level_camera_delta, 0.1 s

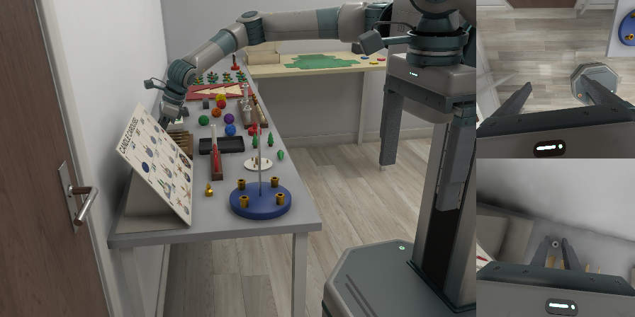R -296 506 1195, -44 89 -8, -19 0 98, 32. L 243 281 518, 0 100 0, -22 0 97, 128. Base. Camera 541, -2 42 91, 100 4 0

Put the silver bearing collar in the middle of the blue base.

R501515501499500500500 L500500500500500500500 B500500500
